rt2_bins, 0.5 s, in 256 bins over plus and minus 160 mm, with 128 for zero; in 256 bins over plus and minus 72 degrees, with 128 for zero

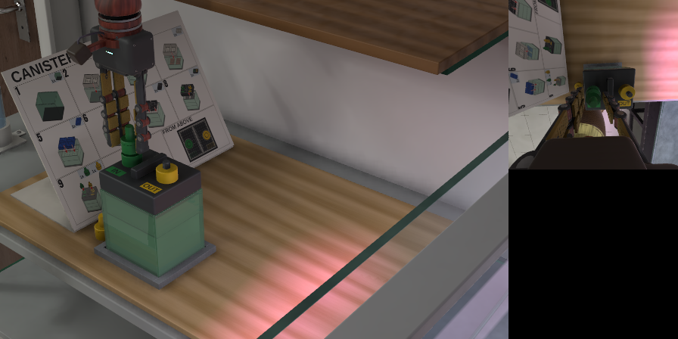R 499 2 1072, 0 0 -100, 22 -98 0, 40. Base. Camera -50 -1042 1681, 53 69 -50, 79 -61 0

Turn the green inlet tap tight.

0 128 128 128 128 128 232 178 128 128 128
